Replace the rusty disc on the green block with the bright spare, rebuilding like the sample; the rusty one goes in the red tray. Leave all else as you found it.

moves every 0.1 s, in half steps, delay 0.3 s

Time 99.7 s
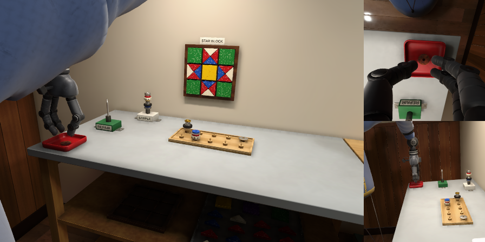C517 R407560431497600501405497531028t500474676i515524678m485525678e504438392

hold
Rt500496502i500504502m500503502
Rt500480506i500519505m500519505
Rt500457506i500539505m500539505
Rt500448500i500555499m500555499
Rt500458495i500542496
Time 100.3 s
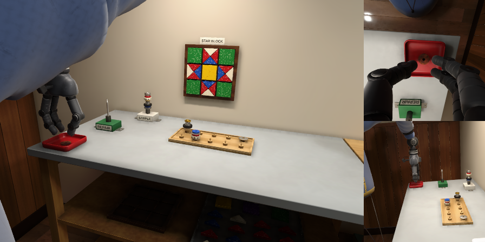C517 R407560431497600501405497531033t500472678i515527679m485527679e504438392

Ri500528494m500527494
Rt500487496
Rm500506498
hold
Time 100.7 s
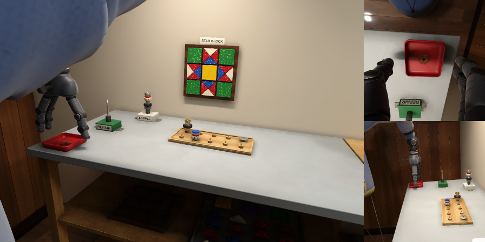C517 R407560431497600501405497531144t500416679i515582681m485582681e504438392

R499496498t500508500i500492500m500492500
R500494500t500513500i500488500m500488500
R502490499i500489500m500489500
R504488498t500509499i500489499m500489499
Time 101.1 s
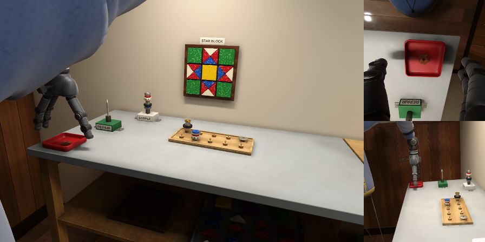C517 R407560431497600501405497531152t500408677i515590678m485590678e504438392

R511484499t500507500i500489500m500489500
R522482502t500507500i500489500m500489500
R536478503t500506500i500488500m500488500
R554476503500502500500t500507500i500489500m500488500
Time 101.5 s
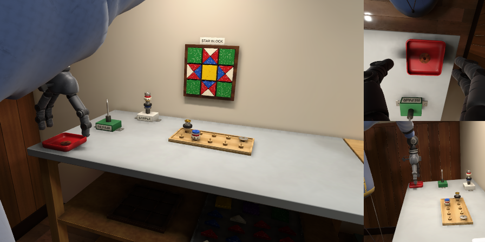C517 R408559431497600501405497531128t500423677i515573678m485573678e505437391

R565474503t500508500i500488500m500488500
R574476506t500508500i500488500m500488500e553484460
R575480505t500509500i500488499m500488498
R575480505t500509500i500488493m500488492
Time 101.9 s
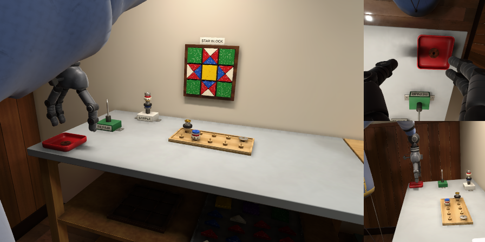C517 R417554432497600501405497531105t500431677i515559678m485558678e511435386

R576482507t500510500i500488487m500488486
R577484508t500509500i500488484m500488485
R576486507t500509497i500489489m500490490e543494458
R576486507499502498500t500511490i500490495m500490496e541490458
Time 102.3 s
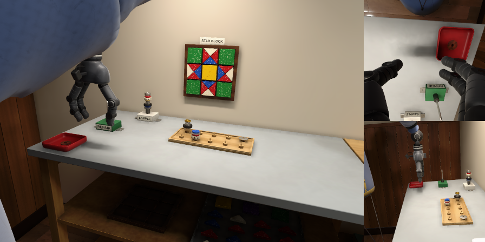C517 R433550433497600501405497531077t500443677i515543674m485542673e523432378

R575486505t500512486i500491499
R576488507t500513486i500494500m500494500
R576490507t500510491
R576490507t500508496
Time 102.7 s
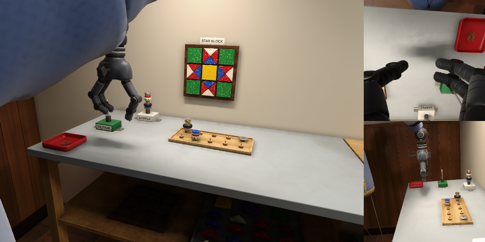C517 R450547435497600501405497532049t500457670i515529660m485528660e533431368

R576490507t500506499
R576490507t500505500e532496462
R577492504t500504500e528496462
R576490507502502499500e528500464
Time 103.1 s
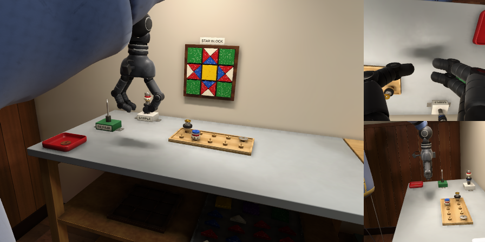C517 R467545436497600501405497532032t500470659i515524660m485524660e541430360

R576492507e528504467
R576492507e524502469
R578494506499500498500
R576494507
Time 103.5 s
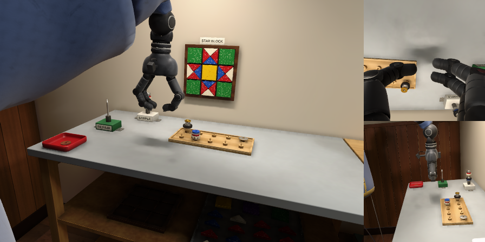C517 R484544438497600501406496533028t500474659i515524660m485524660e548430352

R576494507
R578496506
R578496506502502499500
R578498506e515504481
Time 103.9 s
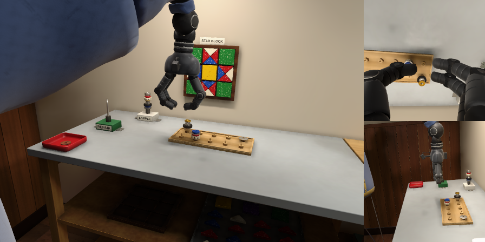C517 R501543439497600501406497533027t500474659i515524660m485524660e553430345

R576498507499502498500
R574498508
R576500507
R580502505
